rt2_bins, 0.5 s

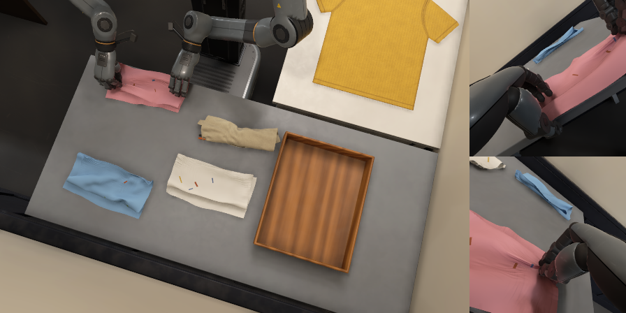R 414 -190 32, 9 6 -99, 100 0 9, 0, tips 17 37 124, 24 48 124, 6 50 124, -13 48 121. L 346 9 9, 33 -6 -94, -94 -1 -33, 50, tips 17 -13 124, 27 -80 125, 6 -80 125, -16 -80 121. Base. Camera 762 348 1165, -19 -6 -98, -30 95 0

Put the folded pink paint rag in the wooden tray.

0 129 128 122 128 128 128 255 128 128 128 128 128 128 128 128 128 128 128 128 128 128 128 128 128 128 127 128 127 127 128 128 128 128 127 127 128 128 128 128 128 128
